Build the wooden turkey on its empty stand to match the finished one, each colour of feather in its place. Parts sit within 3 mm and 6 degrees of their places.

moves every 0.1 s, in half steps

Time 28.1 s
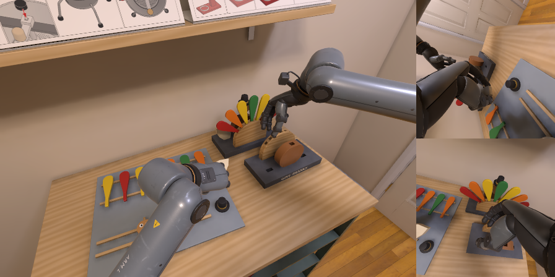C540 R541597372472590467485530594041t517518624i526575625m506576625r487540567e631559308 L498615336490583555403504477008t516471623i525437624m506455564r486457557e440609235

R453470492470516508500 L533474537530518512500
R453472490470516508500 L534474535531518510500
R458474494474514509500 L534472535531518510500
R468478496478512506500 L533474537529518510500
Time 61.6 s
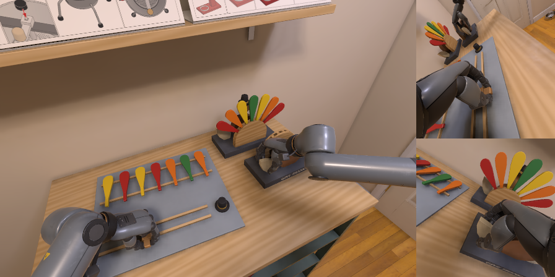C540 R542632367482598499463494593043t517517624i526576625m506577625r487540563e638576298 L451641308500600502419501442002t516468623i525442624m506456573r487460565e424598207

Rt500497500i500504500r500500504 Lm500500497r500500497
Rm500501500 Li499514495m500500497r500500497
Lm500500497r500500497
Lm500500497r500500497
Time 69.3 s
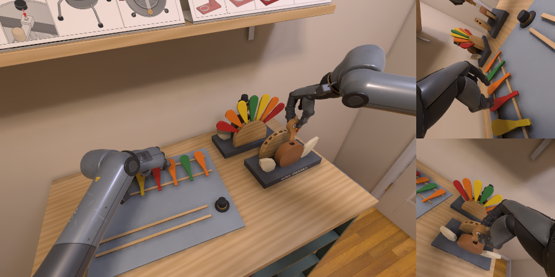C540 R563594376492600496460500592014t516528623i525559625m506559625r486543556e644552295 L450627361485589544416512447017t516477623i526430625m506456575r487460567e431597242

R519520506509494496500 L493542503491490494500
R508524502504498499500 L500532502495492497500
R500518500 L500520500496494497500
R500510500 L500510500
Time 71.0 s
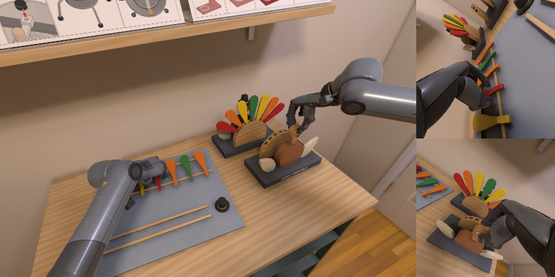C540 R565602378491599494457501590014t516528623i525559625m506559625r486543556e645554295 L447640362487592538419512442013t517474624i525433625m506456576r487460567e434599244

R500510498 L500512500m500500499
R500510500
R500510500
R498508500
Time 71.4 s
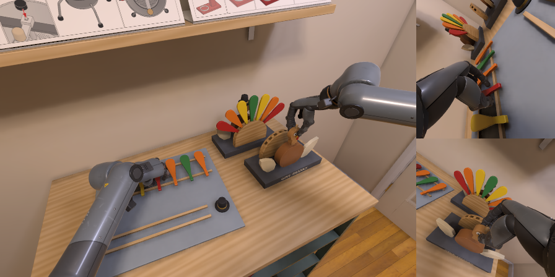C540 R565604378491599494457501590014t516528623i525559625m506559625r486543556e645555295 L448641362487591538419512442013t517474624i525433625m506456575r487460567e435600244

R498508500
R500508500
R500508500
R500506500 Lt500500499
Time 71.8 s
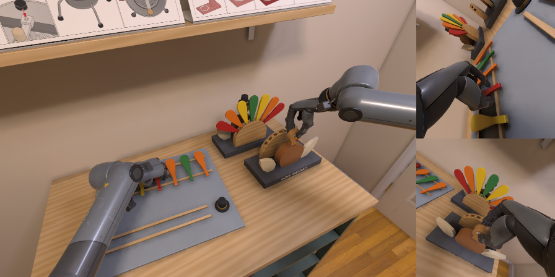C540 R565606378491599494457501590014t516528623i525559625m506559625r486543556e645556295 L448641362487591538419512442013t517474624i525433625m506456575r487460567e435600244

R500508498
hold
Lt500501500
hold
Lt500500501
Rt502512497i499491497m500494498 Li500502500
R498506500t501505499i500497499m500498499 Lt500496500i499505500
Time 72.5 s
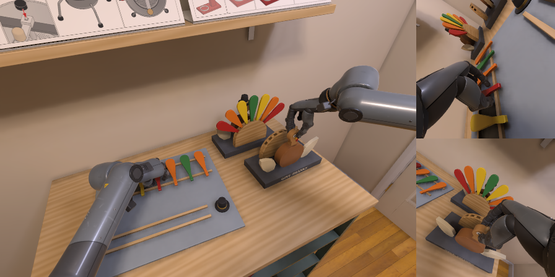C540 R565606378491599495457501590014t517528623i525559625m506559625r486543556e645556295 L448641362487591538419512442013t517475624i525433625m506456575r487460567e435600244

Rt500499500i500501500m500501500 L500502502t500495500
Rt500499500 Lt500495500i499505500
Rt500499500i500502500m500502500 L502500502t500496500i499505500
Rt500498500i500502500m500503500 Lt500495500i499505500
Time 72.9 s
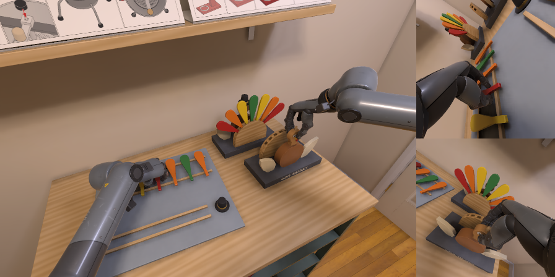C540 R565606378491599494457501590018t516526623i525561625m506560625r486543556e645556295 L448641363487592538419512442005t516470624i525439625m506456575r487460567e435600244

Rt500495500i501506500m500506500r500500501 Lt500495500i499506500
Rt500489500i501514499m500512500r500499505 Lt501498499i500503499
Rt500492500i501512499 Lt501492497i499509496m500500499r500500498
Rt500497500i501507499r500499505 Lt502486495i499514493m500500497r500500497
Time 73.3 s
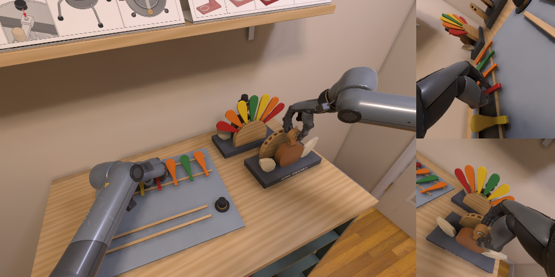C540 R565606378491599494457501590037t516518624i526572625m506571625r487542560e645556295 L448641363487592538419512442002t516468623i524442625m506456574r487460567e435600244

Rt501502500i500502500r500499505 Lt503483494i499516493
Rr500499505 Lm500500497r500500497
Lt504484495m500500497r500500497
R500498500t500501500 L500498498m500500497r500500497
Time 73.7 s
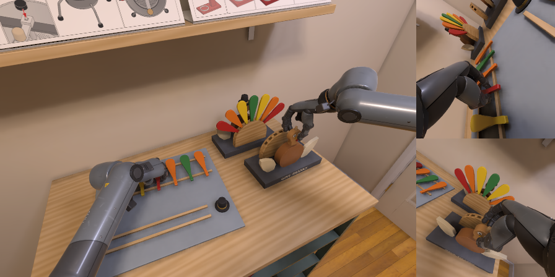C540 R565606378491599494457501590037t517520624i526574625m506573625r487541566e645556295 L448641363487592538419512442000t515467623i524443624m506456571r487460563e435600244

R502488500 L500480498504504503500m500500497r500500497
R502474500 L500458498507510507500
R496458499498502500500 L509440496514518511500m500500497r500500497
R488450498496502501500 L518432493519522516500
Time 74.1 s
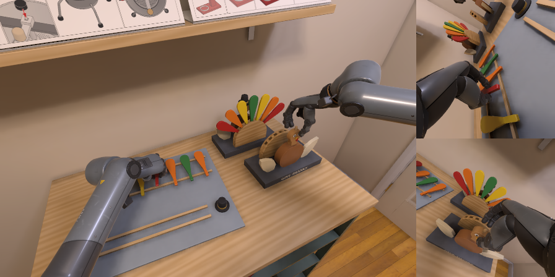C540 R565601378491599494457502590037t517520624i526574625m506573625r487541566e645555295 L449633362485588544415511449001t515467623i524443624m506456567r487460559e433598243

R473456494491504502500 L531442490521524519500
R456468493487508503500 L541456490519524518500m500500497r500499499
R446478493485510503500 L547468489519524516500
R444484493483512503500 L549474488521524517500
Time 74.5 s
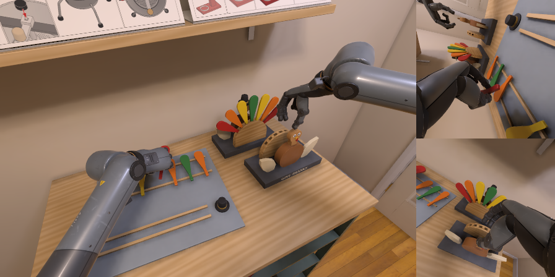C540 R556594376488598486462509592037t517520624i526574625m506573625r487541566e639556301 L457622361483578560406505467001t515467623i524443624m506456564r487459558e430598239

R443486490483512503500 L549476488521526517500t505485495m500499499r500499499
R443486490483510505500 L550474486521526519500
R445486491485510505500 L550474486521524519500
R447486491485512503500e459500530 L549474488521524519500
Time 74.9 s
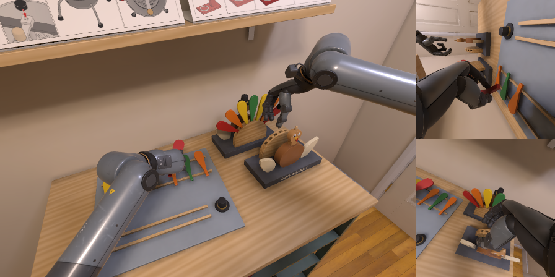C540 R543590374484595474469520593037t517520624i526574625m506573625r487541566e630559309 L468616358486565575401496485001t515467623i524443624m506455563r487458557e429598236

R445486491483510503500e458500528 L551474490519524516500
R445486491483510505500e456500528 L549474488519524516500e502500498
R445488491483510505500 L549474488521526517500
R445486491485510505500 L549476488521526519500
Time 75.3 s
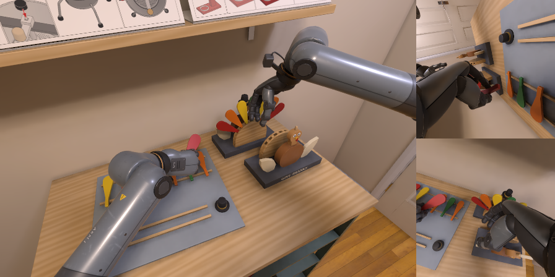C540 R531588372479591464476531592037t517520624i526574625m506573625r487541566e620559315 L479610356494551586401484502001t515467623i524443624m506455563r487458557e429598236

R443486490485512505500 L549474490521524519500
R447488489485512503500 L549472490521524517500
R455488491487508503500 L549474488521526517500
R462490494489506504500 L547476489519524518500
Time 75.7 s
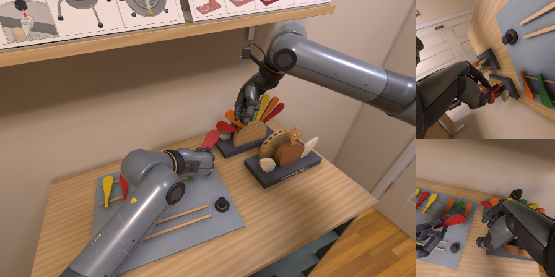C540 R519585369473585456482541590037t517520624i526574625m506573625r487541566e611559319 L490604354504537593406469517001t515467623i524443624m506455563r487458557e429596237

R472494496491506502500 L541478490517520516500
R480494496494504501500 L532482492514516511500
R488496498 L524486495511514508500
L517490497507510506500
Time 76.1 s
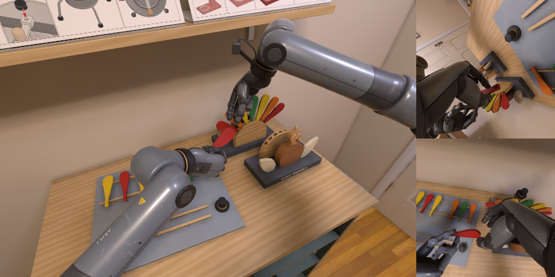C540 R514583369471583452485545588037t517520624i526574625m506573625r487541566e606559321 L498600352514527595413458525001t515467623i524443624m506455563r487458557e428594239

R498500500500502500500 L511494498504506503500
L507496497502502502500
L502498498
hold
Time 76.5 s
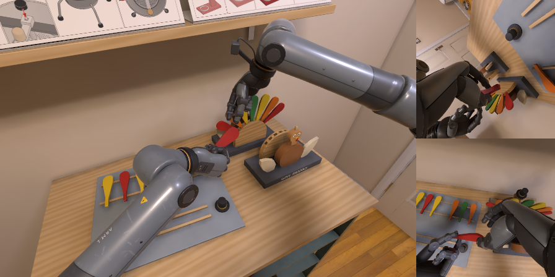C540 R514583368470583452485545588037t517520624i526574625m506573625r487541566e606559321 L500599352515526595414455526001t515467623i524443624m506455563r487458557e428594240

hold
R502516488502500509500t500505500i500495500m500495500
R500534478505500517500
R495538473503500513500i500495500m500495500 Lt506485495r500499500
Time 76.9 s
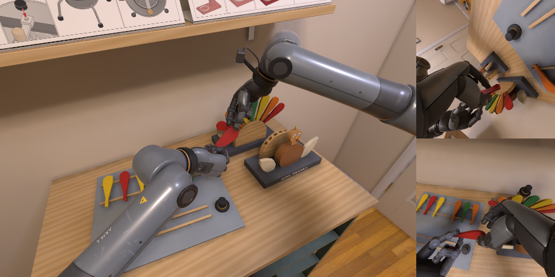C540 R514588365464581454482542589029t517524624i526570625m506569625r487541566e610562319 L500599352516526595414456526001t515467623i524443624m506455563r487458557e428594240

R491532476t500504500i499495500m500495500
R489524483t500504500i500495500m500495500
R490516490t500504500i499495500m500495500
Rt500504500i499494500m500495500
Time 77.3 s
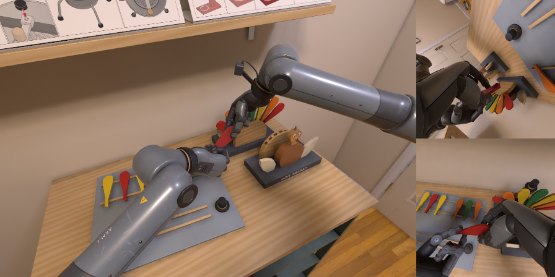C540 R512593362464581454482542589019t517528624i525564625m506563625r487541566e612565318 L499599352516526595414456526001t517467623i524443624m506455563r486457557e428594240

Rt500504500i499494500m500495500
Rt500504500i499494500m500495500
Rt500504500i499494500m500494500
Rt500504500i499494500m500494500
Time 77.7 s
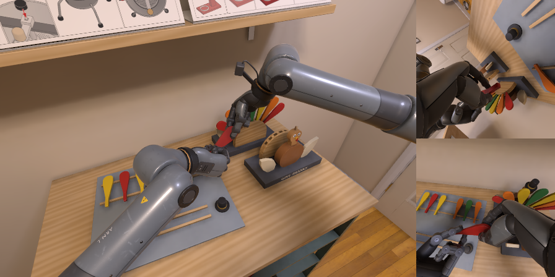C540 R512592362464581454482542589008t517533624i524557625m506557625r487541566e612565318 L500599352515526595414456526001t517467623i524443624m506455563r486457557e428594240

Rt500504500i499494500m500494500
Rt500501499i500498499m500499499
Rt500506498i500497498m500498498r500500499
Rt501512496i500495497m500497497r500500497
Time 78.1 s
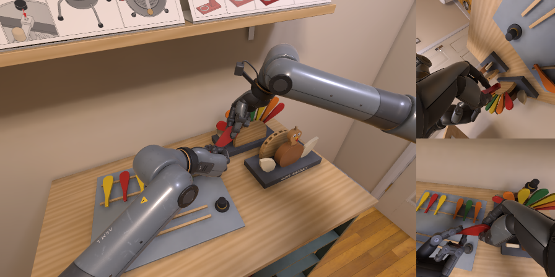C540 R512592362464581454482542589005t517533623i524555625m506555624r487541566e612565318 L500599352516526595414456526001t517467623i524443624m506455563r486457557e428594240

Rt501514496i499494498m500495498
Rm500495498r500500497 Lt503488497i499512496
Ri499493497r500500497 Lt501496499i500504499
R500498500m500494497 L500498500t500501500i500499500
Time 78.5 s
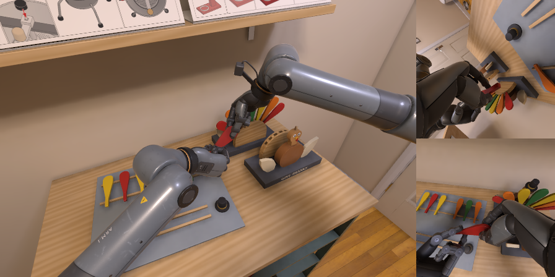C540 R512592362464581454482542589003t517535623i524555625m506555624r487541562e612565318 L500599352515526595414456526002t517467623i524442625m506455563r486457557e428594240

Rr500500497 Lt500501500
Lt500502500i500498500
Rr500501497 Lt500502500i500498500
L498500498t501506500i501493500m500500502r500501501
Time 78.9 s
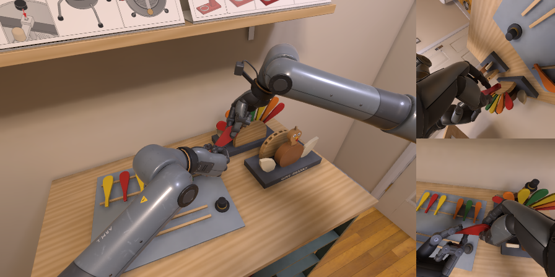C540 R512592362464581454482542589003t517535623i524555624m506555624r487541559e612565318 L500599352515526595414456526006t516470623i525440625m506455563r486457557e428594240

L495504493496496497500t501508500i501491500m500501506r500501505
R502500500502500500500r500501498 L491510486493492494500t501506500m500500506r500503507
R513500507504498501500 L484516480488484489500t500503500m500500506r500502507
R529502516506498501500 L479520481483478484500m500500506r500501505
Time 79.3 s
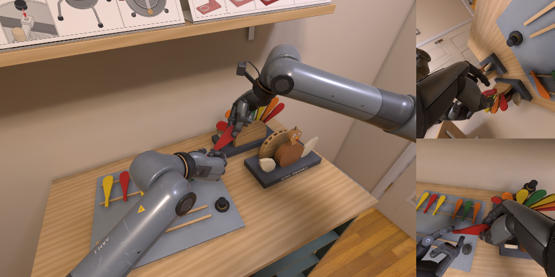C540 R514592364464582455481540590003t517535623i524555624m506555624r486542557e613565318 L496602349509532594410463521017t517477623i526431625m506456570r487460564e428595236

R557504532510496502500 L484524497479476481500r500500503
R581506545514494503500e554490476 L491524516479474481500m500501504r500500502
R591506553516494503500 L494524529479474481500m500500502
R591506553516494503500 L497524536479476481500
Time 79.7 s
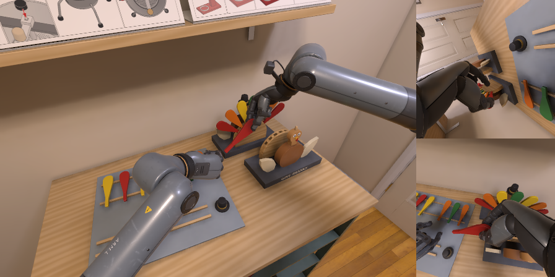C540 R531594374464585463477530592003t517535623i524555624m506555624r486542556e623564313 L494607352497546589403479508017t517477623i526431625m506456575r487460566e432600237

R590504551516492503500 L496524538479476481500
R588504551516492503500 L494524538479474481500
R587504552516494503500 L497524536479474481500
R589502553516494503500 L496522538479474481500
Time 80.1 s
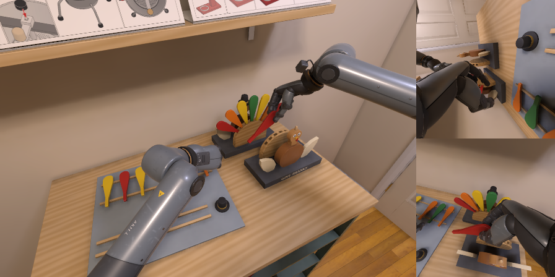C540 R550595386464588471471519594003t517535623i524555624m506555624r486542556e631563307 L493613360488561579401493491017t517477623i526431625m506456575r487460567e439603244

R589498553518494504500 L496524538479474481500
R589494553518494504500 L496524538481476484500
R590490549516494503500e515488487 L496524538481476484500e538506532
R589484545516494503500 L494524538479476481500
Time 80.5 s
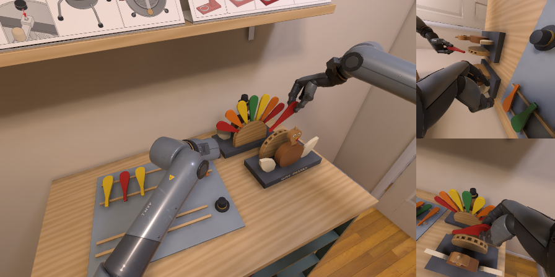C540 R570594397462590480466506594003t517535623i524555624m506555624r486542556e636562304 L491619369484574565404503473017t517477623i526431625m506456575r487460567e446604251

R593484544516494503500 L495526536479474481500
R596492540516494503500 L495528534481474482500
R590510537516494503500 L496534528481476482500
R585530534514494501500 L498540522481476484500
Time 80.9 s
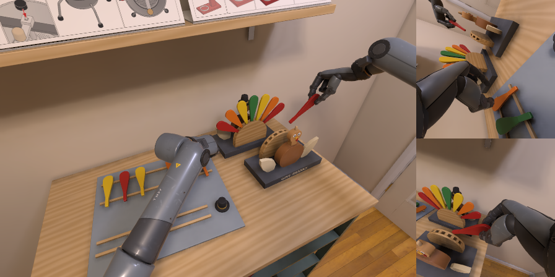C540 R591594406460591489462494592003t517535623i524555624m506555624r486542556e637562302 L490626375484585550412510454017t517477623i526431625m506456575r487460567e453603258

R564542527508496500500 L497540514482478486500
R539546518 L499538506486484487500
R509536506502500500500 L498530502492488490500
R489524494 L498522500493492494500
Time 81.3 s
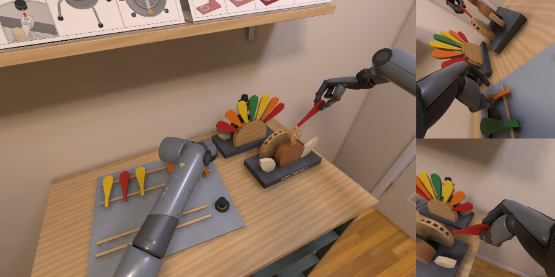C540 R597603409460591491460492591003t517535623i524555624m506555624r486542556e635566303 L490634376486591539419513443017t517477623i526431625m506456575r487460567e457604260

R487512491 L498512498496494497500
R493504494 L500504498
hold
Rt502512496
hold
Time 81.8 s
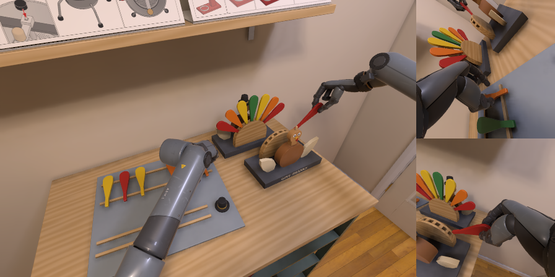C540 R596604408460591491461491592003t517535623i524555624m506555624r486542556e636567302 L490635376486591538420513441017t517477623i526431625m506456575r487460567e458604260

R498500500 L500500500
hold
hold
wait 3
R498500500 L498502500t500499500i500502500
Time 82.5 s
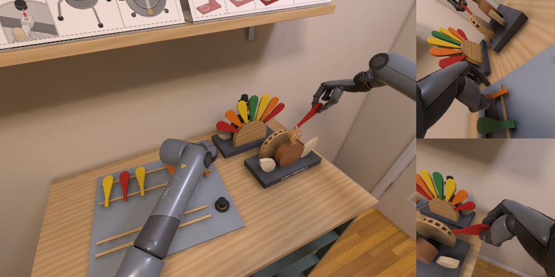C540 R596604408460591491461492592003t517535623i524555624m506554624r486542556e636567303 L490635376486591538420513441017t517477623i526431625m506456575r487460567e458604260

R498504498498498502500 L496504501t500494499i499507498m500500499r500500499
R496508497496498501500 L494506501498502500500t500499500i500502500m500500499r500500501
R496508499495500503500 L494506501t500493499i499506498m500500498r500500499
R496508499495500503500 L494506501t500501501i500497501m500500501r500500501
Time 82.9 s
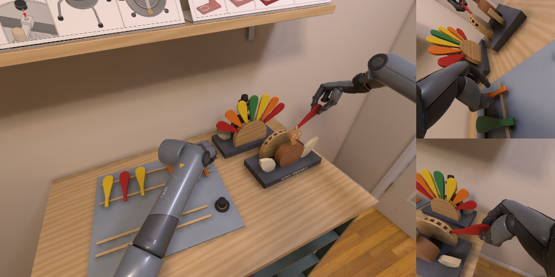C540 R595606408459591489460493591003t517535623i524555624m506554624r486542556e635568303 L489637377487592538419512442011t517473623i525435624m506456574r487460567e458604260

R498508500497498504500 L496508501m500500501
R496508497498498502500 L496508501
R495506497 L498506500
R493506496 L498506500
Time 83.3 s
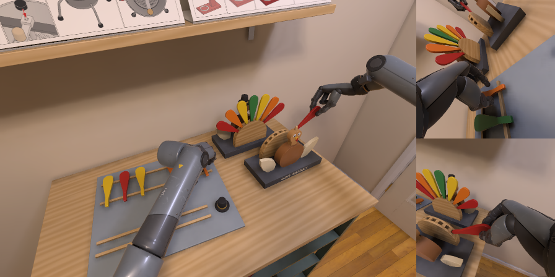C540 R594607408458590487459495591003t517535623i524555624m506554624r486542556e634569304 L488638377487592537419512442013t517474624i525433625m506456575r487460567e458604260

R491506494 L500506500
R491506494 L500506500
R493506496 L500506500
R493506496 L500508498
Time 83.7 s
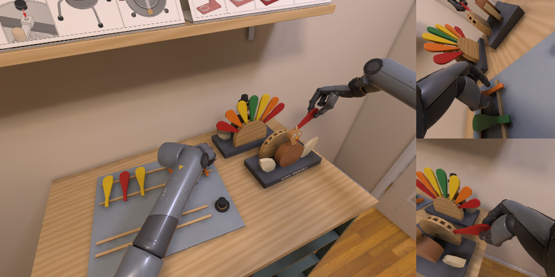C540 R592609407458590487459495591003t517535623i524555624m506554624r486542556e635570303 L488640377487592538419512442013t517474624i525433625m506456575r487460567e458604260

R491506496e505494497 L500508498
R491506496e505494495
R493506496e503500496 L500502500
R493508494e500508498 L500500500
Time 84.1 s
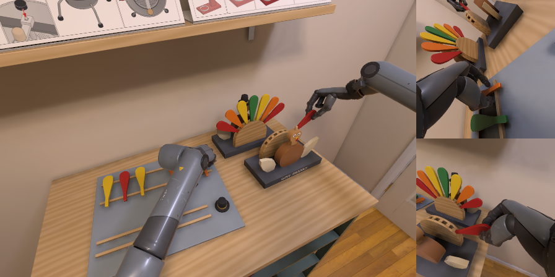C540 R591610406458590487459494591003t517535623i524555624m506554624r486542556e635569303 L488641377487592537419512442013t517474624i525433625m506456575r487460567e458604260

R491506496e500504498
R491506496
R495504497
R495504497
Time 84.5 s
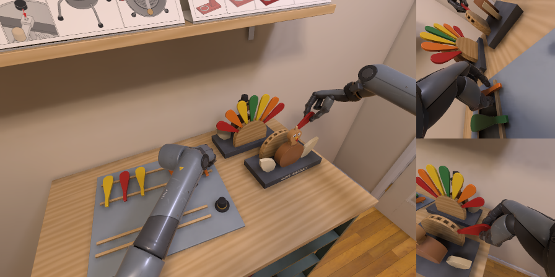C540 R589611405458590487459495591003t517535623i524555624m506554624r486542556e636570302 L488641377487592537419512442013t517474624i525433625m506456575r487460567e458604260

hold
R495504497
hold
R492504498 L496500499
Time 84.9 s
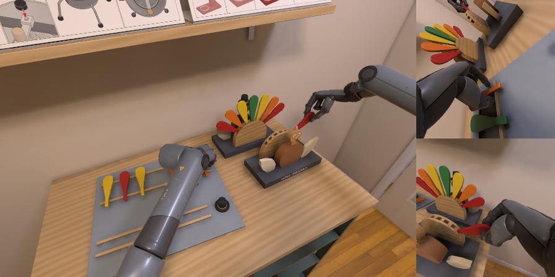C540 R589612405458590487460494591003t517535623i524555624m506554624r486542556e636570302 L489641377487592538419512442013t517474624i525433625m506456575r487460567e459604260

hold
hold
R498500500
hold
hold
